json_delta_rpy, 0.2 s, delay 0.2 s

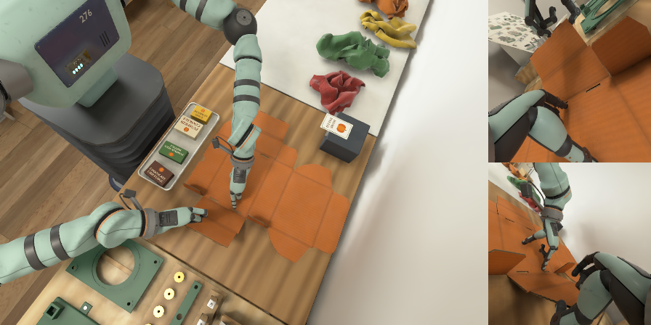R 467 -192 92, 26 20 -94, 74 58 33, 29, tips 13 11 91, 13 68 92, 5 37 62. L 515 -50 10, 0 0 -100, -44 90 0, 61, tips 13 11 103, 13 -89 104, 6 -37 62. Base. Camera 607 -256 780, -14 36 -92, 87 48 6

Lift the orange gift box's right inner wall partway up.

{"right": {"position": {"x": -0.3, "y": 26.4, "z": 12.1}, "grip": 0.32}, "left": {"grip": 0.57, "thumb": {"thumb_x": 0.3, "thumb_y": 1.0, "thumb_z": 0.0}}}
